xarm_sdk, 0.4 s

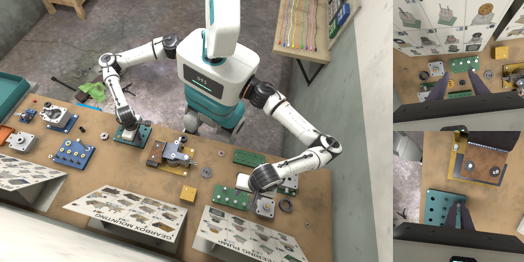R 439 -188 44, 0 0 -100, 92 39 0, 11. L 400 400 212, 0 0 -100, 35 -94 0, 60. Base. Camera 674 333 1090, -39 -26 -88, -59 81 2
right.set_servo_cartesian([438.9, -187.5, 44.4, 179.7, 0.1, 113.2])
right.set_gripper_position(73)
left.set_servo_cartesian([400.1, 400.2, 212.2, 179.9, -0.1, 20.4])
left.set_gripper_position(398)
base.move(0.0, 0.0, 0.0)

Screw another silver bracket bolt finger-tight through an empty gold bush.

right.set_servo_cartesian([438.7, -187.4, 93.6, 179.7, 0.1, 113.1])
right.set_gripper_position(0)
left.set_servo_cartesian([400.2, 400.0, 212.5, 180.0, -0.1, 20.4])
base.move(0.0, 0.1, 0.0)
